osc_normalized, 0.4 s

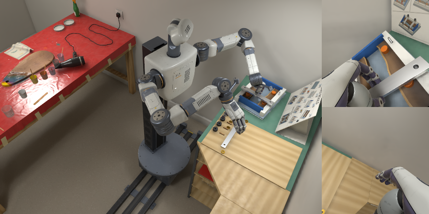R 551 -73 1222, 0 0 -100, 100 0 0, 96, tips 15 -12 123, 21 106 124, 4 106 125, -13 107 122, -28 104 102. L 409 485 940, -1 -1 -100, 7 -100 1, 25, tips 15 -25 125, 24 -65 126, 7 -65 126, -10 -43 56, -22 -42 51. Base. Camera 934 -936 2296, -49 46 -74, 68 73 1

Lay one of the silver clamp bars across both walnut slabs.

[0.000, 0.000, 0.000, 0.000, 0.000, 0.000, -1.00, 0.000, 0.000, 0.000, 0.000, 0.000, 0.000, 0.000, 0.000, 0.000, 0.000, 0.000, 0.000, 0.000, 0.000, 0.000, 0.001, -0.003, -0.113, 0.000, 0.000, 0.000, 0.79, 0.000, 0.000, 0.000, 0.000, 0.000, 0.000, 0.000, 0.000, 0.000, 0.000, 0.000, 0.000, 0.000, 0.000, 0.000, 0.000, 0.000, 0.000]
